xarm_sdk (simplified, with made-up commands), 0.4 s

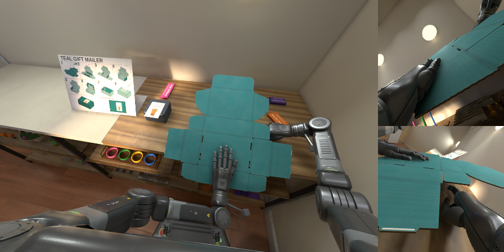R 505 -330 786, 8 31 -95, 23 92 32, 0, tips 26 84 87, 27 143 97, 5 40 64, -9 38 59, -21 38 55. L 372 -134 745, 86 -9 -50, -50 3 -86, 29, tips 54 -104 74, 27 -143 97, 4 -154 102, -18 -145 97, -40 -123 84. Base. Head 6 48. Camera 92 6 1366, 63 7 -77, 10 -99 -1
right.set_servo_cartesian([505.1, -330.2, 786.1, 161.5, 0.1, 166.2])
right.set_gripper_position(0)
right.move_thumb(26.1, 83.9, 87.5)
right.move_index(27.0, 143.3, 96.9)
right.move_middle(5.2, 39.9, 63.7)
right.move_ring(-9.4, 37.6, 58.8)
right.move_little(-20.9, 37.7, 54.7)
left.set_servo_cartesian([371.7, -133.9, 744.8, -120.1, -0.7, -95.2])
left.set_gripper_position(257)
left.move_thumb(53.9, -104.2, 74.4)
left.move_index(26.9, -142.7, 96.7)
left.move_middle(4.5, -154.0, 101.8)
left.move_ring(-17.9, -145.0, 97.1)
left.move_little(-40.2, -123.2, 84.0)
base.move(0.0, 0.0, 0.0)
head.move(6.0, 48.0)

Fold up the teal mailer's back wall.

right.set_servo_cartesian([515.3, -309.1, 787.1, 160.4, -0.1, 167.0])
right.move_thumb(26.0, 83.8, 87.5)
right.move_index(27.1, 143.3, 96.9)
right.move_middle(5.2, 39.4, 64.2)
right.move_ring(-9.9, 37.0, 58.9)
right.move_little(-20.7, 37.9, 54.7)
left.set_servo_cartesian([364.5, -130.8, 738.5, -130.4, 0.1, -94.4])
left.set_gripper_position(265)
left.move_thumb(56.3, -103.2, 75.4)
left.move_index(26.0, -142.7, 97.5)
left.move_middle(4.4, -153.3, 101.9)
left.move_ring(-17.8, -144.4, 97.9)
left.move_little(-40.2, -122.1, 85.5)
base.move(-0.1, -0.2, 0.0)
